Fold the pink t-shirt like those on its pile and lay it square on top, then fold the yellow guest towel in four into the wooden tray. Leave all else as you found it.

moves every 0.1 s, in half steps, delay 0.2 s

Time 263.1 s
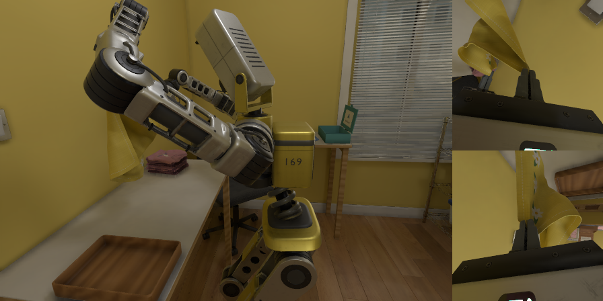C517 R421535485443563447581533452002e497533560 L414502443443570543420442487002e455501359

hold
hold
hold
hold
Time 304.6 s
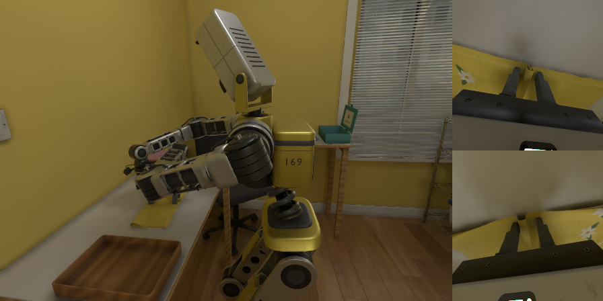C517 R419625489515599499509500600027e466557535 L444625487485599502491500400026e448571414

L500506500500500500497
hold
hold
hold
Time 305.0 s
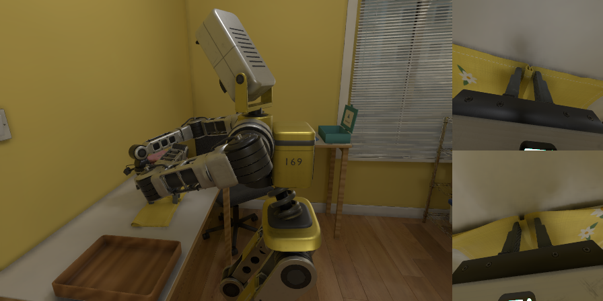C517 R419625489515599499509500600027e466557535 L444625487485599502491500400024e448571414

hold
hold
L498506499500500500503
hold
hold
L498506499500500500497
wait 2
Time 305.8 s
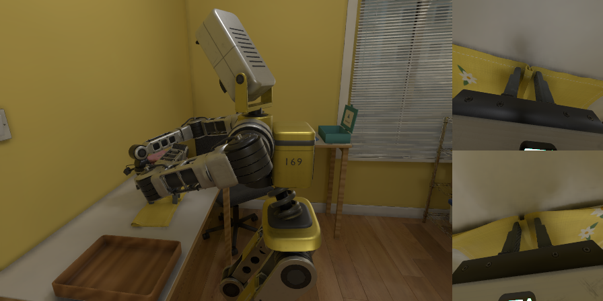C517 R419625489515599499509500600027e466557535 L444624487484599502491501400027e447571414

hold
hold
hold
L498506499498500499503
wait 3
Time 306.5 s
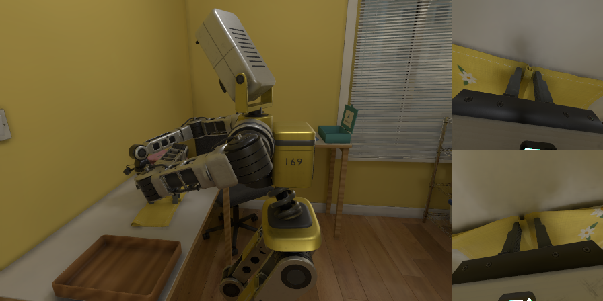C517 R419625489515599499509500600027e466557535 L444625487485599501491500400024e448571415

L498506499500500500503
L498506499500500500503
hold
L498506499500498500497
hold
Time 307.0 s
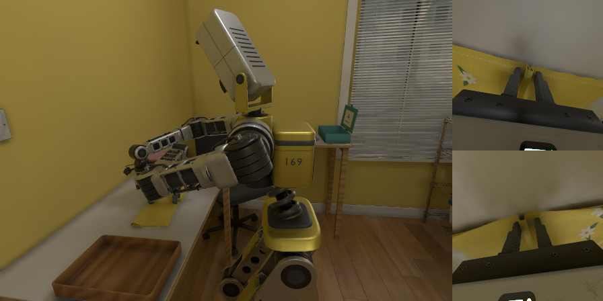C517 R419625489515599499509500600027e466557535 L444625487485599502490500400027e448571414

L500506500500500500500
hold
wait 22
R500506500498500499493 L498506499500500500496
hold
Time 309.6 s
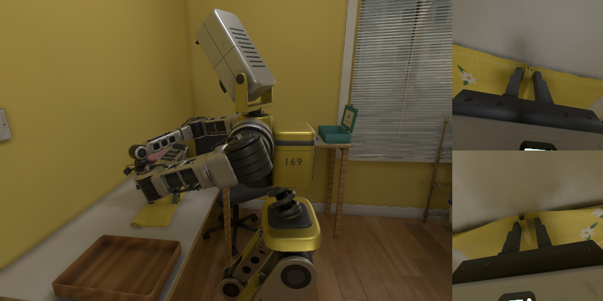C517 R419625489515599499509500600027e466557535 L444625487485599502491500400024e448571414

L499506498500500500497
hold
hold
R501506502501500498494 L498506499500500500496
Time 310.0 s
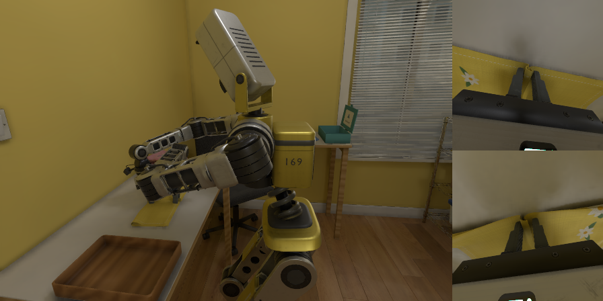C517 R419625489515599498509500600020e466557535 L444624487484599502491500400018e448571414

hold
R502506501500500500497 L500506500498500499497
hold
hold
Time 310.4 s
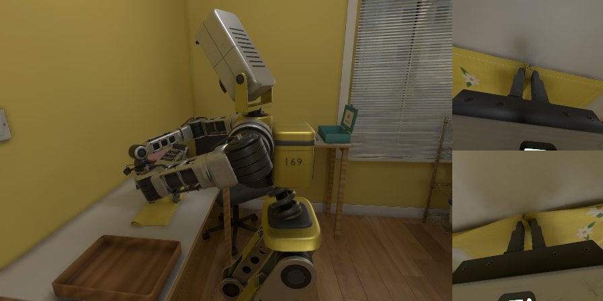C517 R419625489516599499509500600011e466557535 L444625487484599502490500400012e448571414

hold
R500506500501500498497 L498506499500500500496
hold
hold
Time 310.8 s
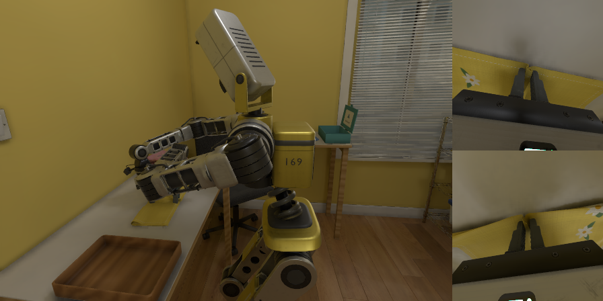C517 R419625489515599499509500600006e466558535 L444625487485599501490500400011e448571415

hold
R502506501500500500495 L498506499500498500494
L498506499500498500494
hold
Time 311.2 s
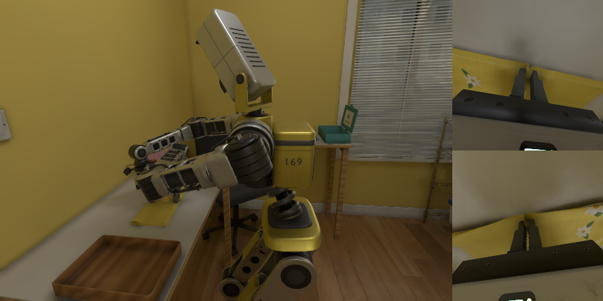C517 R419625489515599499509500600004e466557535 L444625487485599501491500400009e448571414

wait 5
R499500502 L500500500
R499492502e499488502 L500492500
R500482500 L498484499
R500476500 L500478500
R500476500 L500476500e494482500
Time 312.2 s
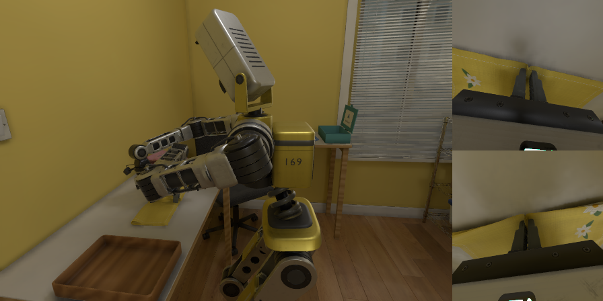C517 R419623490516599499509500600004e465556535 L444623487485599501491500400009e447571414

R500474500 L500472500
R500468500 L500468500
R500462500 L501464498
R501456498 L501456498500502500500
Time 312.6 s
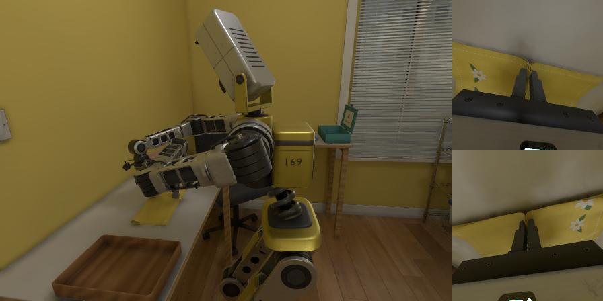C517 R419617490515599499509500600004e466553536 L444617487485599501491500400009e446567415

R501448498500502500500 L499450498
R501444498 L501444498500502500500e491464502
R501440498 L501440496e487448496
R502440499501502498500 L499438496500502500500e487444494
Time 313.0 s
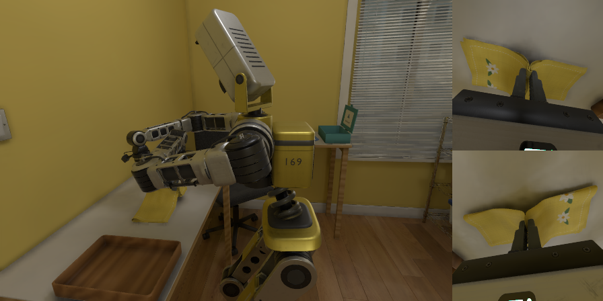C517 R419607489515599499510500599004e466548537 L444607487485599502490500400009e444561415

R501438496501504498500 L500438494e490442497
R499438496500504500500 L502440494500502500500e491440493
R501442496 L502442494500504500500e493440494
R503448497500504500500e499482498 L502448494e498450493
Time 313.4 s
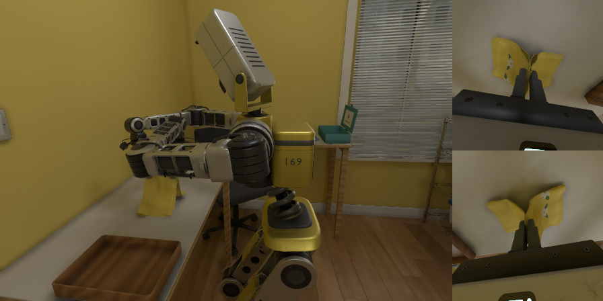C517 R420594489516599498512500599004e465542536 L444594486484599502489500401009e442548414

R502452494e499476496 L500452492500504500500e498452491
R502464494501504498500e499478496 L500462492500504500500e499460487
R502466494500506500500 L501466490500504500500e500468494
R502476492498506499500 L501476488498506499500
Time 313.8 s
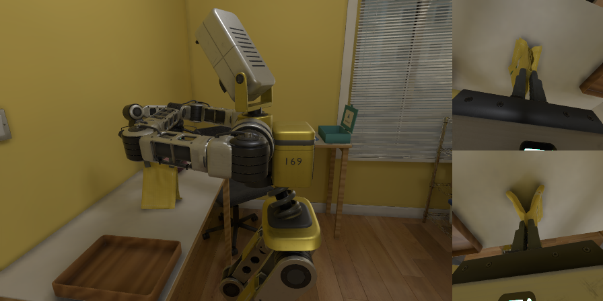C517 R420582488516599498515499599004e465537536 L444581484484599503485500401009e442538412

R501480490498508499500 L501482484498508499500
R502482484498512499500 L499482475498512499500
R504482480498514501500 L499482466498516499500
R505484474498518501500 L501484461498518501500e490480462
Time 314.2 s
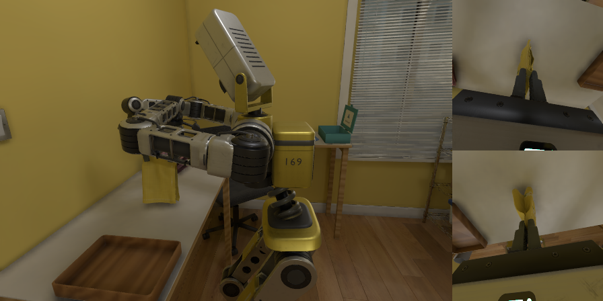C517 R420577486516599496520500598004e465535535 L444577481485599503480500402009e441535408

R504484470496522501500 L501486454496520501500e492468456
R505484468496524501500 L498484448496522501500e491472450
R508486465496524501500 L499484446496524501500e490488447
R509488461495526503500 L498488441495526503500
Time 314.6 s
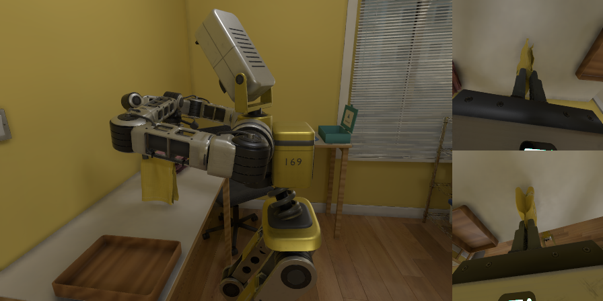C517 R422573480514599492534503594004e464533533 L444574471484599503466497406008e439530399

R510488459495528503500 L497488437493528502500e496486443
R510488457495530503500 L498490435493528502500e500474435
R511490455495530503500 L498490435495528503500e501482432
R511492453495530503500 L498490435495530503500
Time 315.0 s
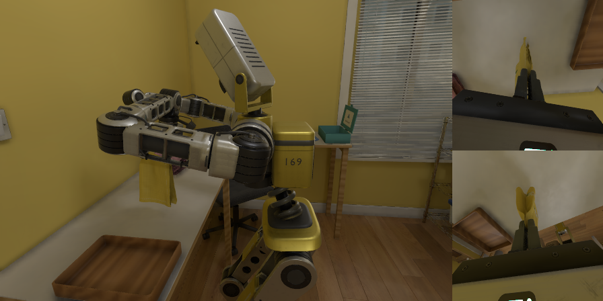C517 R424571471510599486552507585004e464532532 L444571458483599502448493415004e438527385

R511492453495530503500 L496492434495530503500
R513492454497528503500 L495494436495528503500
R513494454497528503500e496484486 L497496439497526503500
R513498454497526503500 L498496441497526503500
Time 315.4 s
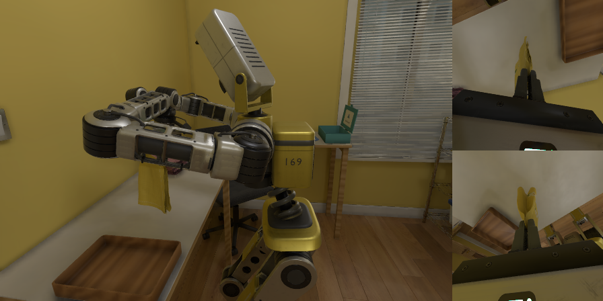C517 R426569461504598481570511571004e463531530 L444569444481598504430489429004e439527371

R515498456497524503500 L498498443497524503500
R514500458498524501500 L496500447498522501500
R512500458498522501500 L496500447498522501500
R512500458499522502500 L498500448498522501500
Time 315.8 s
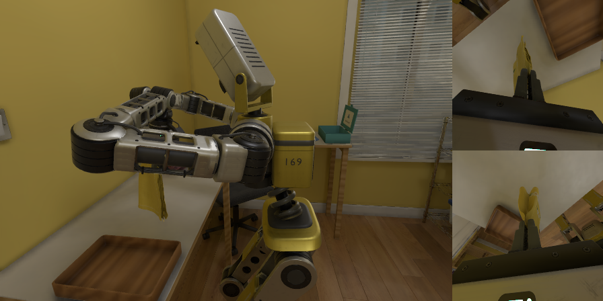C517 R430568451497598479582514556004e461528526 L443568431480598506418486444004e442530357

R515500456499522502500 L498500449498522501500
R516500457499522502500 L498502449498520501500
R515500456499522502500e492482469 L500500448499520502500
R515500454499520502500e493478465 L500500448499522502500
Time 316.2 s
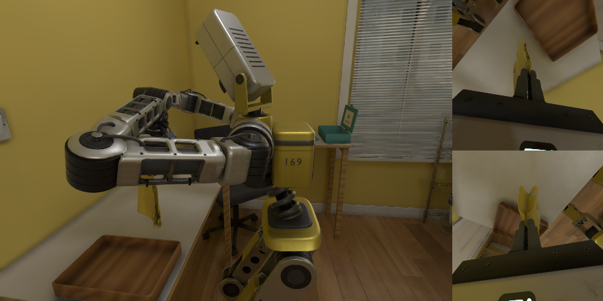C517 R433568441492598480591516539004e459525520 L443568418480598508410484460004e447533345

R518500453499520502500 L498500448499522504500
R518500453498522501500 L498502448499520502500
R518500453498522501500 L500500448499520502500
R516502452499520502500 L500500448498520501500
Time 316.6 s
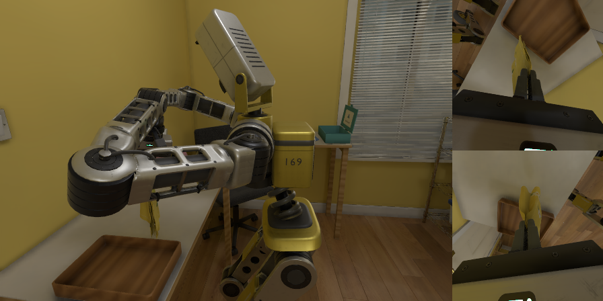C517 R437568432488597481595517527004e458521511 L443568408479597511405482474004e456537332

R516502451499520502500 L500502448498520501500
R518502451499520502500 L500502448499520502500
R518500451499520502500 L502502449499520502500
R519500449499520502500 L502500449499520502500
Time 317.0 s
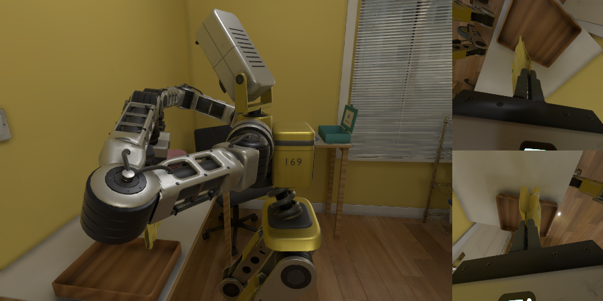C517 R441569420483597483598519510004e457518501 L443569395480597514402481490004e468540321

R519502449499520502500e506480441 L502502449499520502500
R519504449499520502500 L502502449499520502500
R519502447500520500500 L502502449499520502500
R517502447500520500500 L502502449500520500500
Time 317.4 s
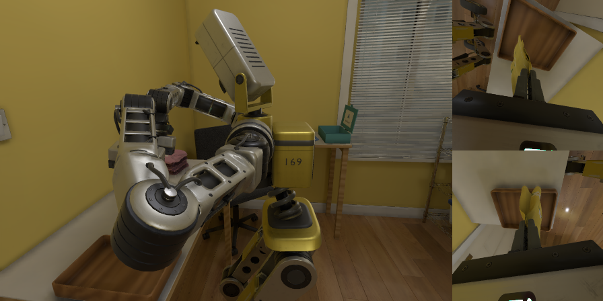C517 R445569410480597485598520496004e458515489 L444569385481597517402480503004e482542314

R517502449499518502500 L502502451500518500500
R511502470499512502500 L502502471
R505500491 L500502492
hold
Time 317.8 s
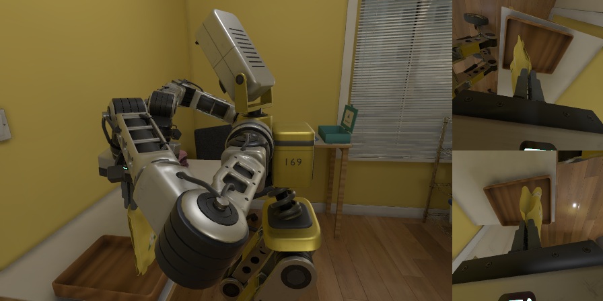C517 R449570399477597488596521483004e460514477 L445569375483597519404479517004e494543310

hold
hold
hold
L500500500500502500500
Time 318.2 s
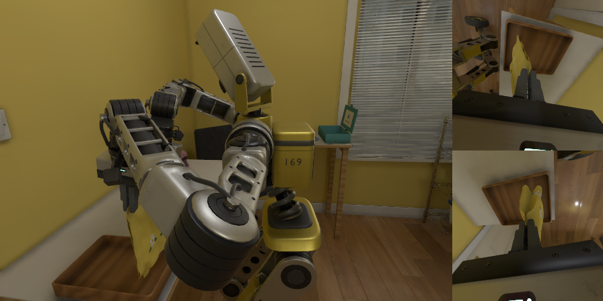C517 R449570399477597488596521482004e460514477 L445570375483597519404479517004e494543310

hold
hold
hold
hold
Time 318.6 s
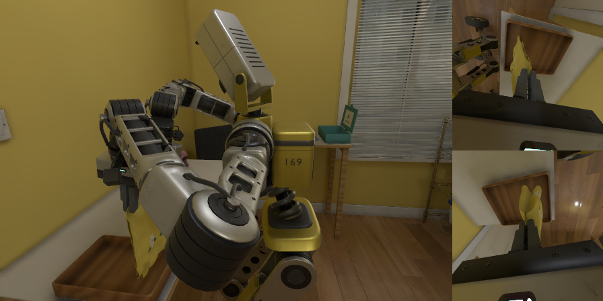C517 R449570399477597488596521482004e460514477 L445570375483597519404479517004e494543310

hold
hold
hold
hold
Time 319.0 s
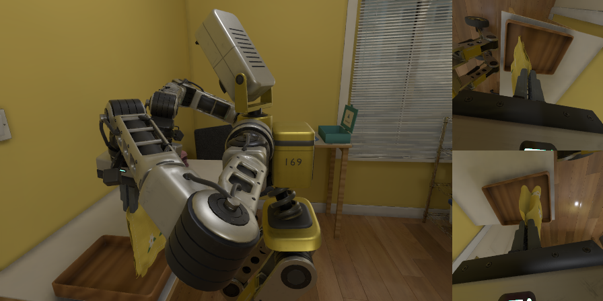C517 R449570399477597488596521482004e460514477 L445570375483597519404479517004e494543310

hold
hold
hold
hold
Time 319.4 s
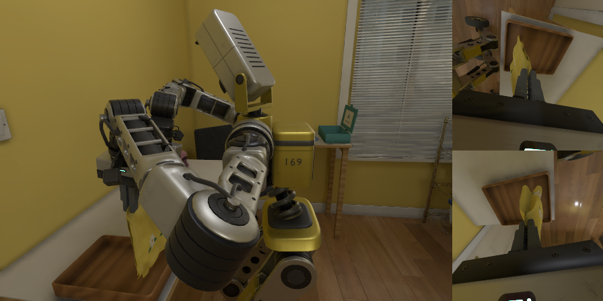C517 R449570399477597488596521482004e460514477 L445570375483597519404479517004e494543310

hold
hold
R500502500501500498500
R501512496500500494500 L501512496499500496500
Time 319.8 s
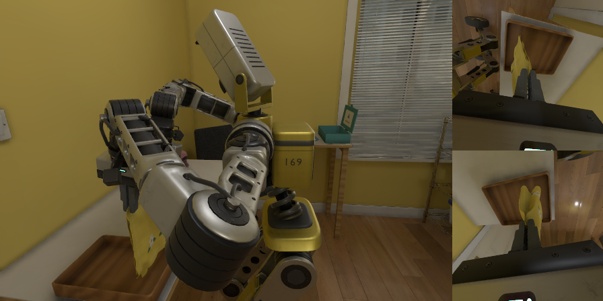C517 R449570399477597488596521482004e460514477 L445570375483597519404479517004e494543310

R504522493498500491500 L504522493496500491500
R507526491497500489500 L507526491497500489500
R510522495497500489500 L508522494497500489500
R514518496499500489500 L512518495499500489500
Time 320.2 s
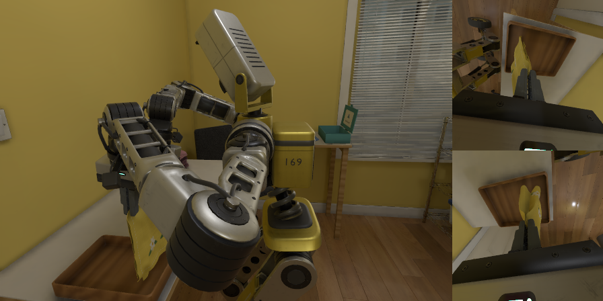C517 R450573397483598487597515482004e459517476 L445573373488598518403485518004e494543310

R516516496498500491500 L516516496499500489500
R516516496498502491500 L518516497498500491500
R517514499498502491500 L518514497498500491500
R515510498498500493500 L515510498498500493500
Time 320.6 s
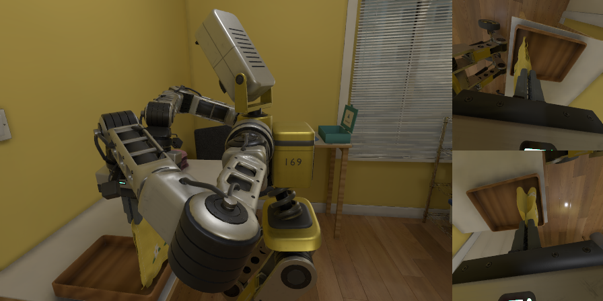C517 R452577397489598486598509482004e458521476 L448577373495598517402492518004e495543310

R511510499497500495500 L511510499497500495500
R500510500 L500510500
R487508502 L487508501
R476506504 L476508504
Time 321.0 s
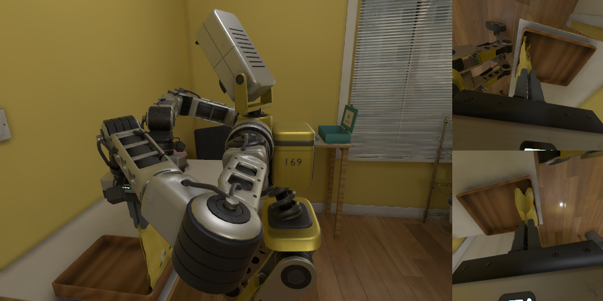C517 R455580396493599485598504482004e457523477 L451579372499599516402497518004e495544310

R469506506502500501500e499500502 L469508506501500502500
R467508507501500502500 L467508507
R467508507 L467508507
R467510507 L467508507499500502500
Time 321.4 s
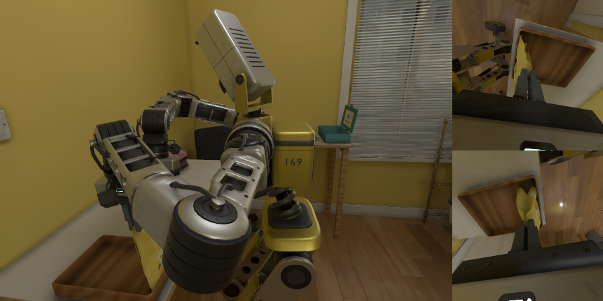C517 R449581397493599486598505482004e456523477 L444581373499599516402496518004e491544311

R467510507499500502500 L467510505
R467512507 L467512505501500502500
R467514507 L465514507
R465514507 L465514507499500502500
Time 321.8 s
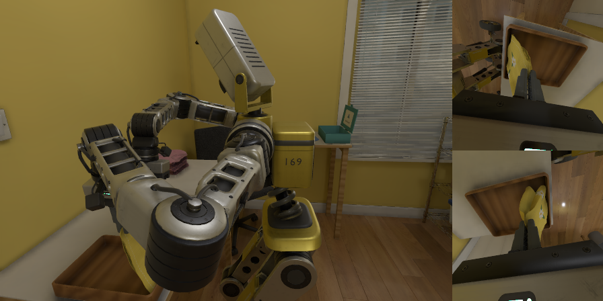C517 R441584399492599485598506482004e455526478 L437583375497599517402494518004e485545313

R465514507501502502500 L465516507
R467516507 L467516507
R467518507 L469518506
R469520508 L469520506
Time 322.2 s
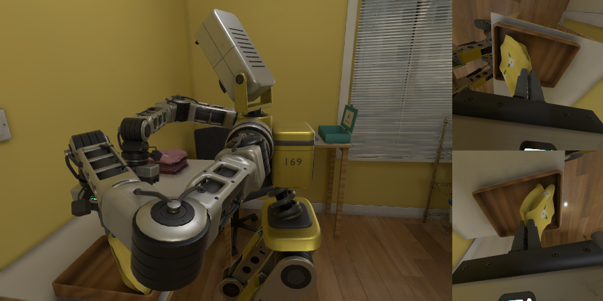C517 R435586400491599486598507482004e455529478 L430586376497599517402494518004e479547315

R469522506e499510498 L469522506
R469524506 L469524506
R471524506 L469526506e480502511
R472526504 L471526506
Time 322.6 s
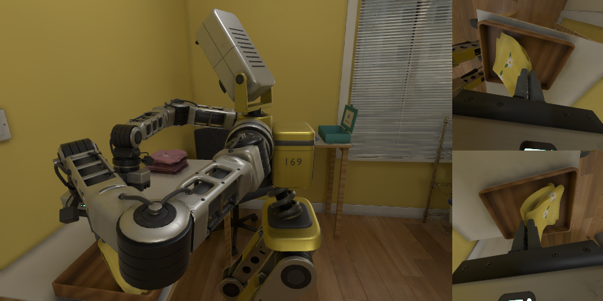C517 R427591401491599486598507482004e454532477 L423591377497599517402494517004e474549317

R474528505 L472526504
R476530506 L476530506
R476530506 L477530506
R478528504 L478530504
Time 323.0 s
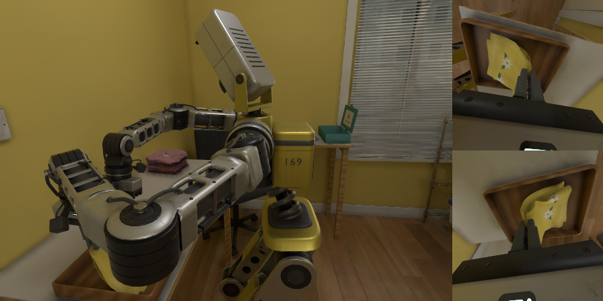C517 R421598403491599486598507482004e454537476 L416598378497599517402494518004e470550320

R480530503 L480528503
R482530503 L482530503
R482530503 L482532503
R484530504 L482532503
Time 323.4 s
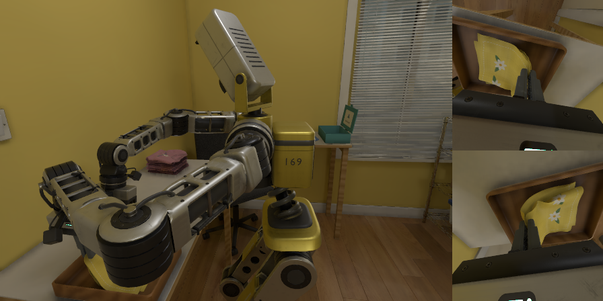C517 R416605403491599486598507482004e454541475 L412605379497599517402494518004e468553322

R484532504 L485530502
R487530502 L489528503
R489526503 L489526501
R491524502 L489526501
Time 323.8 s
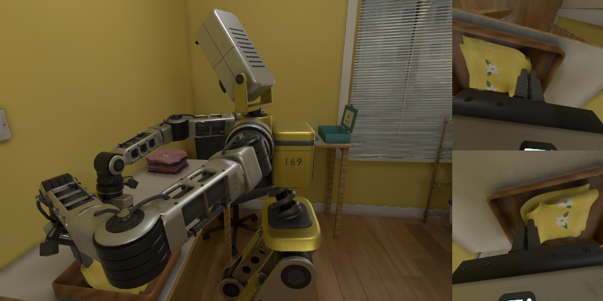C517 R413611404491599486598507482004e454546473 L409610380497599517402494518004e465555324

R491522502 L491524502
R491522502 L493520502
R493520502e502504492 L493518502
R493518502e502502492 L494518500
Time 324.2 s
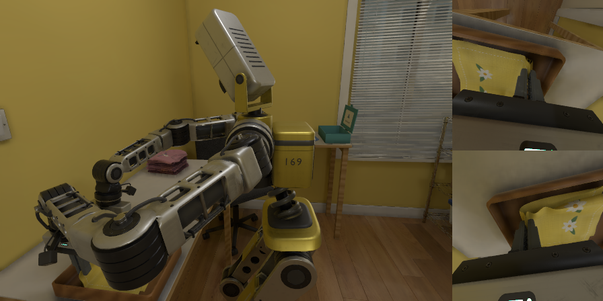C517 R411617404491599486598507482004e454550472 L407616380497599517402494518004e464557325

R496514501e502508499 L496518501
R498510499
hold
hold
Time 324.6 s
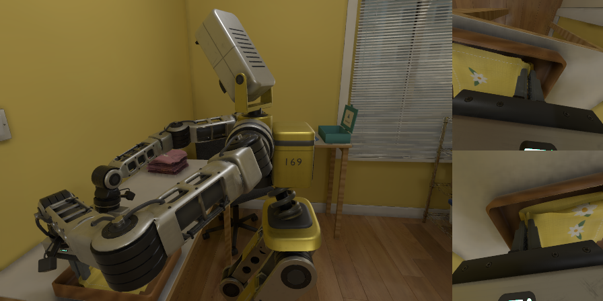C517 R410620405490599486598507482004e455551471 L406620380497599517402494518004e463559326

hold
R501500504 L499502504
R502500509 L500502506
R501502511 L500502508
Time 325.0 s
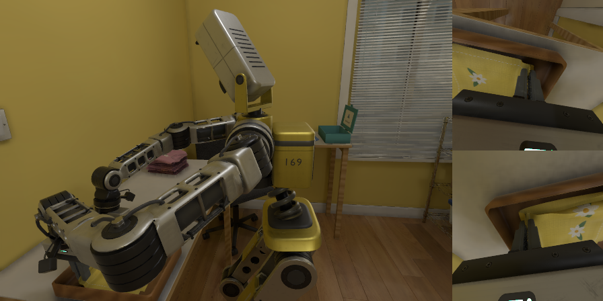C517 R410620405490599486598507482004e455551471 L406620381497599517402494518004e463559326

R499502510 L500502508
L500502506
hold
hold
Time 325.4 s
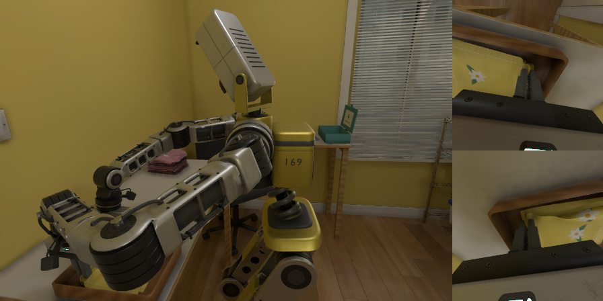C517 R410620407490599486598507482004e454551473 L406620382497599517402494517004e463559327

hold
R500500500500498500512 L498502499500500500511
R498498501500498500516 L496500499500500500516
R496496501
R496496501500502500505 L496496501501500502505
